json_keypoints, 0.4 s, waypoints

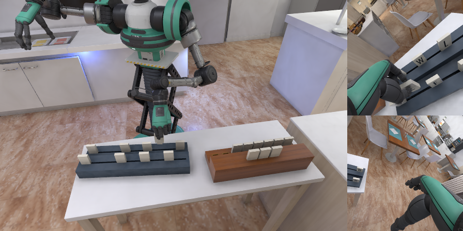R 462 -221 466, 0 0 -100, 100 0 0, 96, tips 15 -12 123, 21 106 124, 4 106 125, -13 107 122, -28 104 102. L 472 290 119, 0 0 -100, -90 -43 -1, 1, tips 15 -34 124, 17 -56 125, 6 -44 70, -10 -40 62, -21 -40 56. Base. Camera 985 608 731, -69 -33 -64, -40 92 -4
{"right": {"points": [462.2, -221.0, 586.2, 403.9, -221.1, 466.3, 519.9, -221.0, 466.0], "thumb": [14.9, -12.0, 123.1], "index": [21.1, 105.6, 124.2], "middle": [3.9, 106.3, 125.3], "ring": [-12.5, 106.7, 121.6], "little": [-28.2, 104.4, 102.2]}, "left": {"points": [471.4, 289.1, 239.3, 462.4, 285.2, 119.2, 481.2, 294.2, 119.4], "thumb": [15.0, -34.1, 123.8], "index": [16.6, -56.1, 125.3], "middle": [6.2, -43.9, 70.0], "ring": [-9.7, -40.4, 62.1], "little": [-21.1, -39.6, 56.0]}, "base": [0.0, 0.0, 0.000]}

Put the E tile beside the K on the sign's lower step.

{"right": {"points": [461.7, -220.6, 586.3, 403.7, -220.6, 466.3, 519.7, -220.6, 466.3]}, "left": {"points": [449.1, 371.8, 262.0, 440.6, 367.2, 142.0, 458.9, 375.6, 142.0], "thumb": [16.0, -44.7, 120.5], "index": [18.2, -45.2, 121.3], "middle": [6.2, -43.9, 66.1], "ring": [-9.7, -40.4, 58.2], "little": [-20.1, -40.6, 54.0]}, "base": [0.1, 0.0, 0.000]}
